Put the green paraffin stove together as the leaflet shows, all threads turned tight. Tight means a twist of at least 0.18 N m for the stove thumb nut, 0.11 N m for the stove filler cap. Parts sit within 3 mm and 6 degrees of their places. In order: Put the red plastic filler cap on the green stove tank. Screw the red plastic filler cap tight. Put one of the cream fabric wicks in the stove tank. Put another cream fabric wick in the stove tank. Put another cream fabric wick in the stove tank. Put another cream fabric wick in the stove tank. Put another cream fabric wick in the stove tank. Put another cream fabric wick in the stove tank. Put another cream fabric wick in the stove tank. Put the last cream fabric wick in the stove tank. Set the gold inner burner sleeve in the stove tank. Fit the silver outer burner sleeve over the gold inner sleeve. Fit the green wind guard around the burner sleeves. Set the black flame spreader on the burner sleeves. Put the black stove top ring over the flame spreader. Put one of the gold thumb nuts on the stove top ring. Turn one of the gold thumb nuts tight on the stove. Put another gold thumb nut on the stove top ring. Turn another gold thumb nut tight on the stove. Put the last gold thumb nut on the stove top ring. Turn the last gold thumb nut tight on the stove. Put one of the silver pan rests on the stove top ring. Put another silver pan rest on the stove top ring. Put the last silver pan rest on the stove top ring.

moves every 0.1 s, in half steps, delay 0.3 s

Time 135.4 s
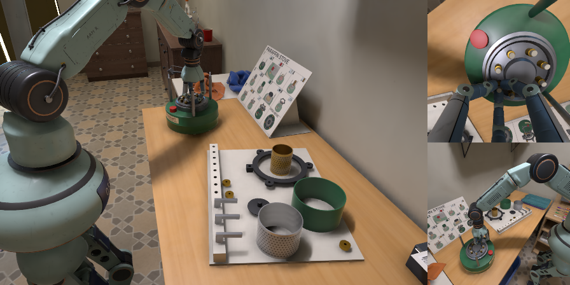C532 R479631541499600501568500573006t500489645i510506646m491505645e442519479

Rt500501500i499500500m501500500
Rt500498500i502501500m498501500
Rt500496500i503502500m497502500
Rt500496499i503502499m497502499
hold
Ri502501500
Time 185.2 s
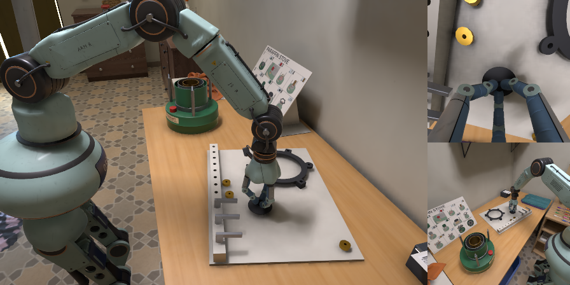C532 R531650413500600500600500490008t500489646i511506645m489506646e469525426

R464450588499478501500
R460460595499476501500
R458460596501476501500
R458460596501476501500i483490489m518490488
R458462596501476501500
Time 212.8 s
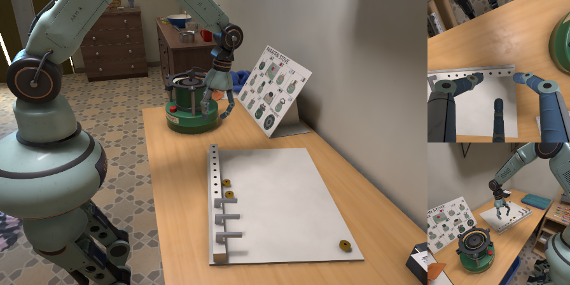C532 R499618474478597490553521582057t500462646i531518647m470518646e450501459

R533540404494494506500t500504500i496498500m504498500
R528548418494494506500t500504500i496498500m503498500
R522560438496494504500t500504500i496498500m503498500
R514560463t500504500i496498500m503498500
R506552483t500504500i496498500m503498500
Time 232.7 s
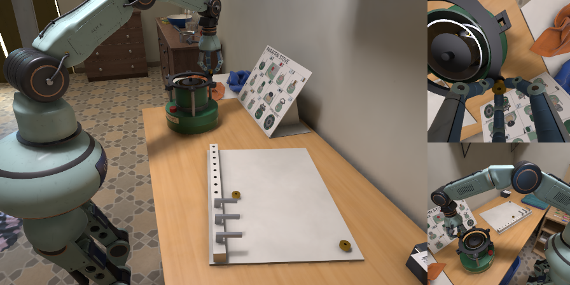C532 R496608567500600500588500547021t500482646i516510646m484510646e441524502

R499498499501606501500
R500498497500608500500
R500498500500608500500
R500498500500610500500
R500498497500606500500
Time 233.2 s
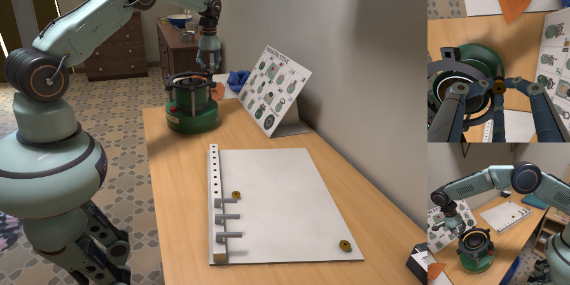C532 R496608567500600500587500450021t500482646i516509646m485509646e441524502

R499498499500608500500
R499498499500610500500
R500498497500608500500
R500498497500598500500
R499498499500562500500
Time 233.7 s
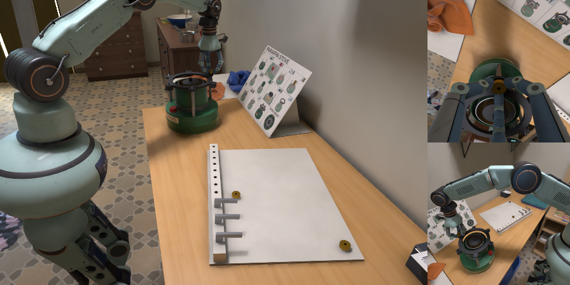C532 R496608567500600500511500401021t500482646i516509646m485509646e441524502

R499498499500522500500
hold
hold
Rt500506497i491496496m508495496
R499496499t500499500i499500500m501500500
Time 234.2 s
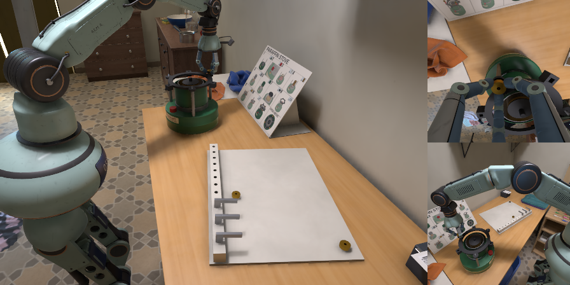C532 R496608567500600500454500411021t500481646i516509646m484509646e441524502

Rt500498500i502501500m498501500
Rt500497500i503502500m496502500
R500498500t500495500i505503500m495503500
Rt500495500i505503500m495503500
Ri503502500
hold
R500500500500476500500
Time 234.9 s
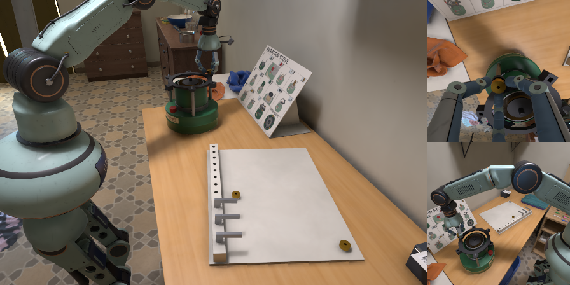C532 R496608567500600500455500411031t500476646i520511646m480512646e441524502

R500500500500432500500
R500500500500400500500
R500500500500392500500
R500500500499392499500
R500500500499388499500
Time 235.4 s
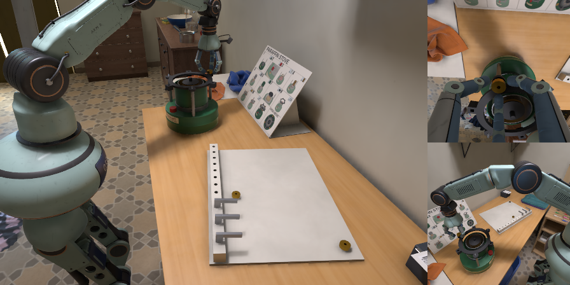C532 R496608567500600500498500400036t500473646i522513646m478513646e441524502

R500500500500388500500
R500500500500392500500
R501500499500388500500
R500500500500388500500
R500500500500390500500
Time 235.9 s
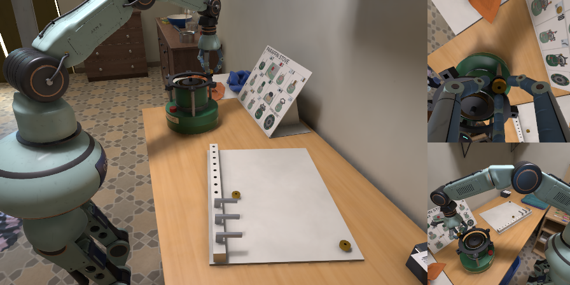C532 R496608567500600500585500447036t500473646i522513646m478513646e441524502

R500500500500388500500
R500500500500390500500
R500500500500390500500
R500500500499390499500
R500500500499390499500
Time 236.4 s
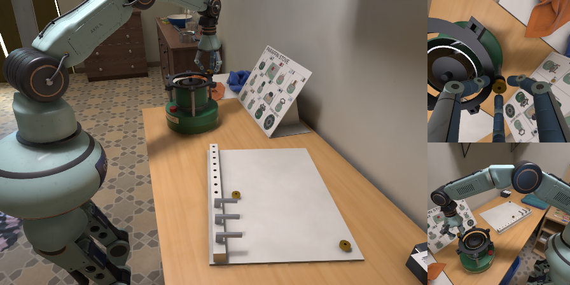C532 R496608567500600500592500538036t500473646i522513646m478513646e441523502

R500500500500390500500
R500500500500390500500
R500500500499390499500
R500500500499388499500
R500500500500388500500
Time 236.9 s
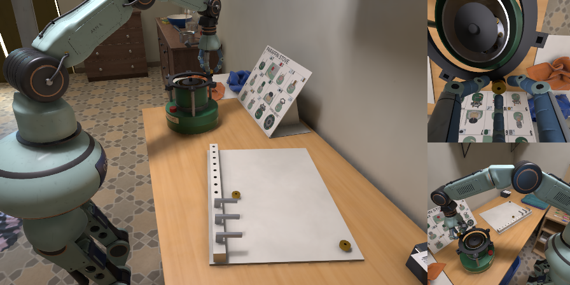C532 R496608567500600501504499600036t500473646i522513646m478513646e441523502

R500500500500390500500
R500500500500392500500
R500500500499392499500
R500500500499390499500
R500500500500388500500
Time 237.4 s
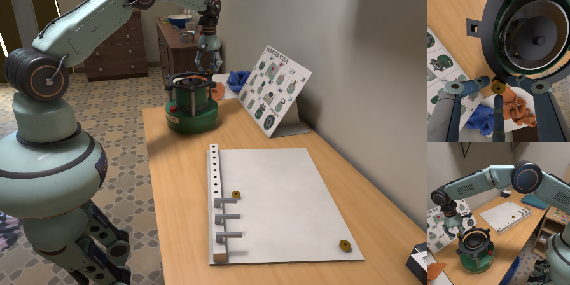C532 R496608567500600500421500562036t500473646i522513646m478513646e441524502

R500500500500388500500
R500500500500388500500
R500500500500416500500
R500500500500458500500
hold
